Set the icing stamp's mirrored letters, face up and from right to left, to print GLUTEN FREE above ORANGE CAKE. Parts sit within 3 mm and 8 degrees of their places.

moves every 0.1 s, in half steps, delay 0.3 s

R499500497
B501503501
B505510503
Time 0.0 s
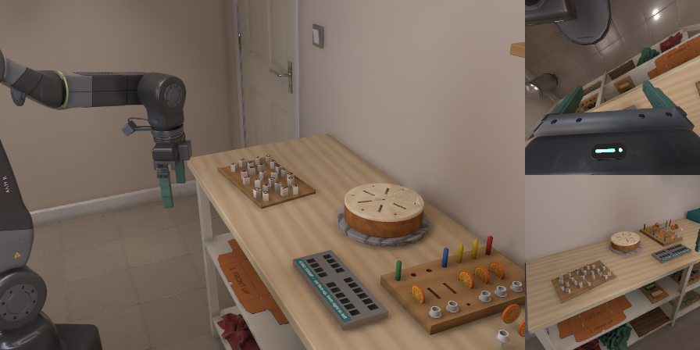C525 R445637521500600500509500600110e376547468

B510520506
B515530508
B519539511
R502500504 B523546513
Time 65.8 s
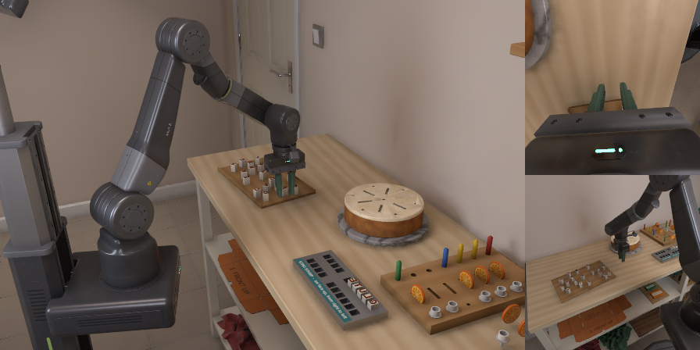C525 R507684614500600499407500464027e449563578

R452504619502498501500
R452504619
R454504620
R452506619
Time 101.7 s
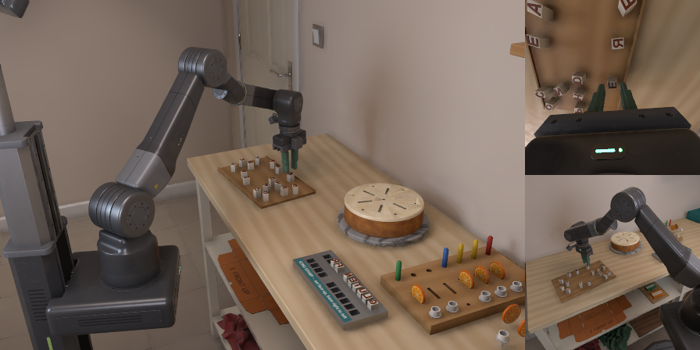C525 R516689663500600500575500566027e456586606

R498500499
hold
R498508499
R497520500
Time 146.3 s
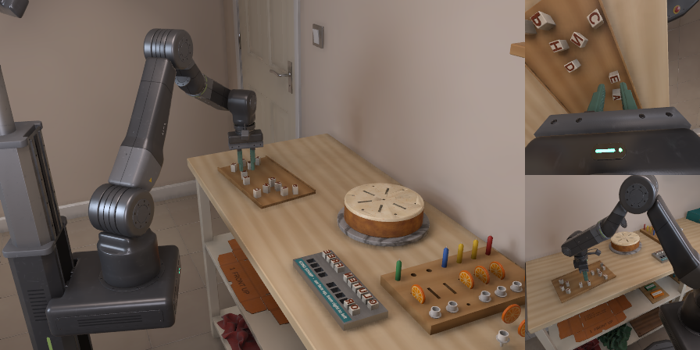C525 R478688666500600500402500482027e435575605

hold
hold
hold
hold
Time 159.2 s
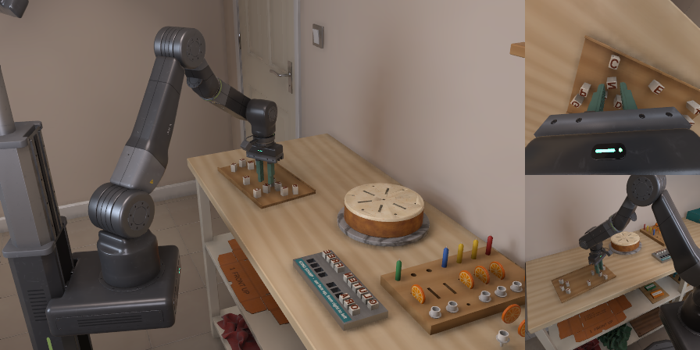C525 R495692643500600500417500556027e445571595

R498504499
hold
hold
R498500499500500500493
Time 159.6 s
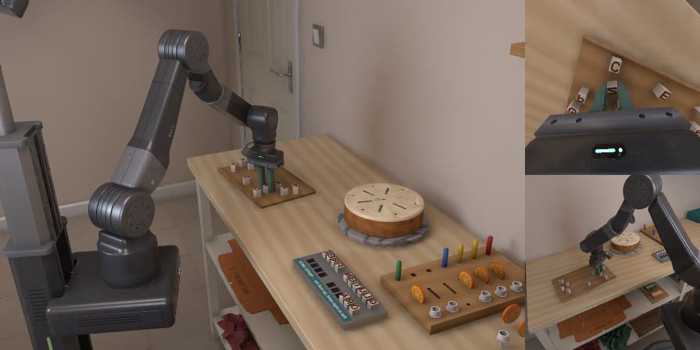C525 R496695643500600500417500556019e446573597

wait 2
R498478496
R498456496
R502448486
R506456471
R516466440500494500500
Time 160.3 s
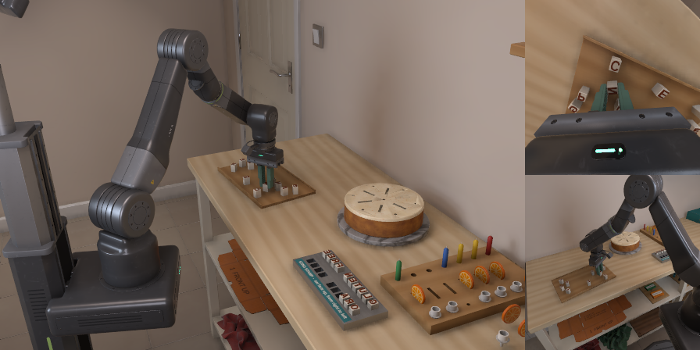C525 R496691642500600500417500556019e445571595

R526474410500486500500
R533480389500480500500
R535486381500476500500
R535490378500476500500
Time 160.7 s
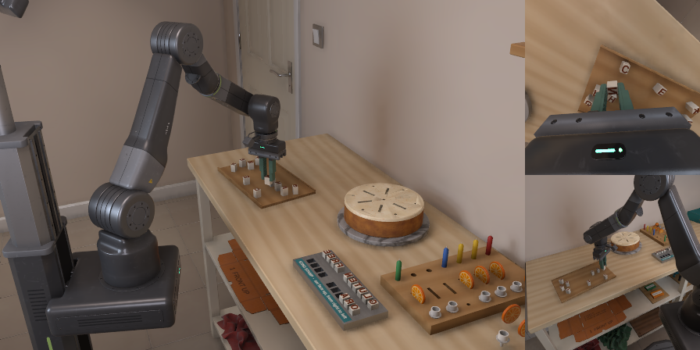C525 R499684631500600500414500552019e444565585

R535490378500474500500
R533492379498474499500
R535494378498474499500
R535496378498474499500
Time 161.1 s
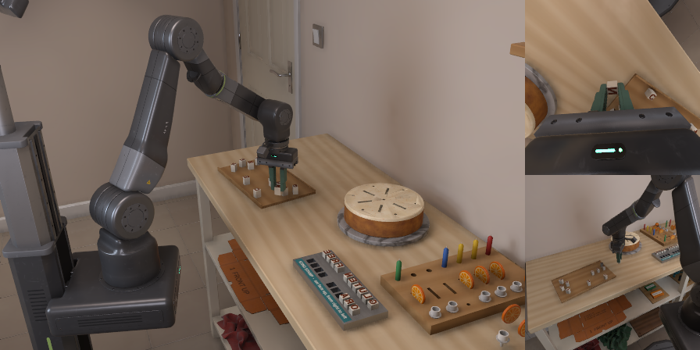C525 R507681605500600501406499535019e446560572

R535496378497474500500
R535498378497474500500
R536498379500474500500
R536500379500474500500
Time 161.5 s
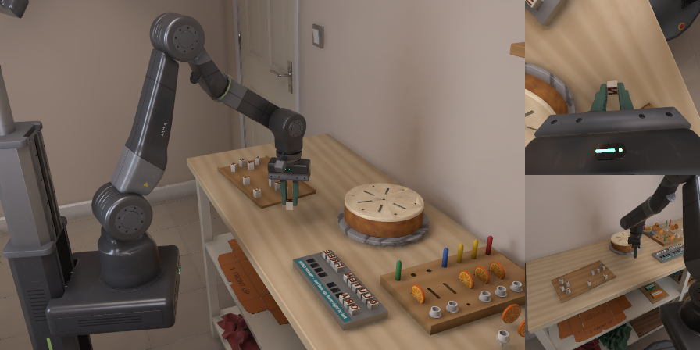C525 R514680579500600500401500517019e449558561

R536502379498474499500
R535504378498474499500
R535504378498474499500
R536506379498474499500
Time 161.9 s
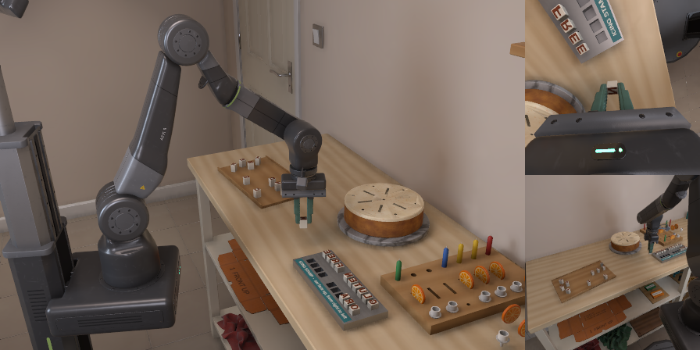C525 R522681553500600501400500498019e455558551

R535506381498474499500
R535510381498474499500
R534512385498476499500
R528516401497482500500
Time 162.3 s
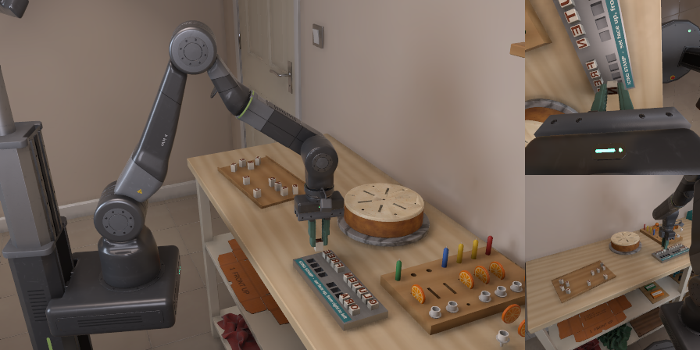C525 R529682527500600501402500478019e462561540

R523516420498490499500
R514518449498494499500
R508518472
R502512491
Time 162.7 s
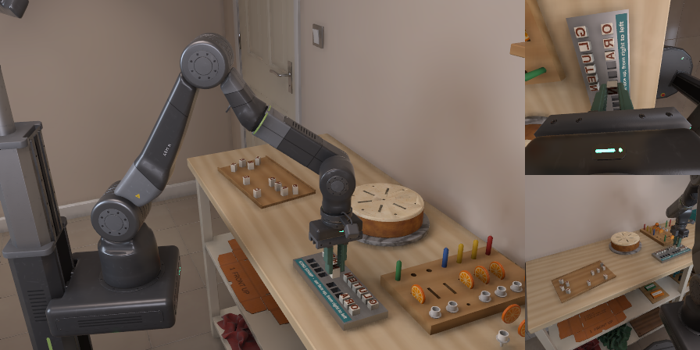C525 R535685506500600500406500465019e470566530

hold
hold
hold
hold
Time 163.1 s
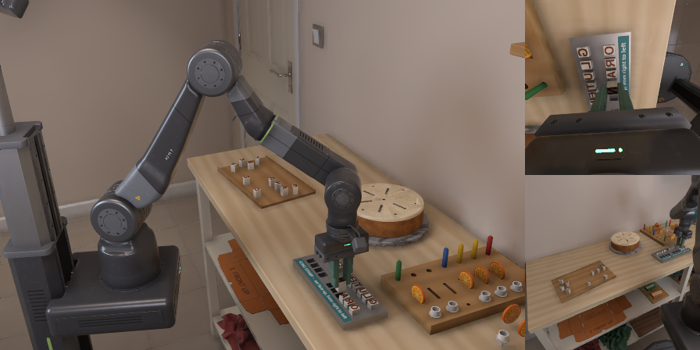C525 R536688502500600500407500464019e472568528

hold
R499498502
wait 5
R497500503
R497506503
R497510503
R499510502
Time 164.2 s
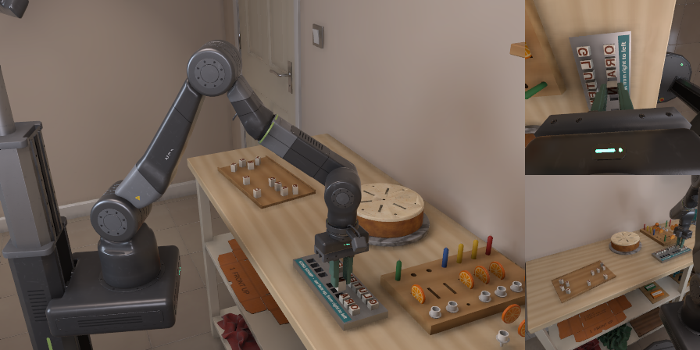C525 R537688502500600500407500464019e472568529

R499510502
R497510500
R497510500
R497510500
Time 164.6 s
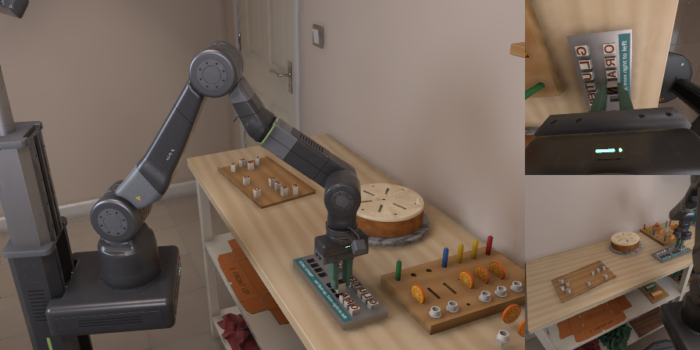C525 R537691503500600500407500464019e473569528

R499510502
R500510500
R499510502
R499510502
